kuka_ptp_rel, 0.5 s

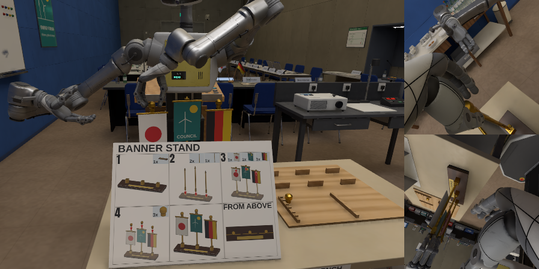R joints -10 53 20 88 -53 100 -76, 407 -428 293, 23 91 33, -10 36 -93, 104, tips 9 -10 133, 25 112 135, 7 113 135, -11 113 131. L joints 112 28 -110 92 -25 31 120, 482 -170 310, -1 0 -100, 24 97 0, 32, tips 15 -26 134, 25 -74 135, 7 -75 135, -12 -76 131. Torso joints 788. Base. Camera 1476 -156 509, -94 16 -31, 16 99 2

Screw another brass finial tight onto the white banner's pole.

L: PTP_REL {A1 1.11, A2 -0.03, A3 -1.24, A4 0.66, A5 0.20, A6 -2.30, A7 2.72}
L: GRIP(32.0)
L: SET_ring({ring_x -0.1, ring_y 1.0, ring_z 0.0})
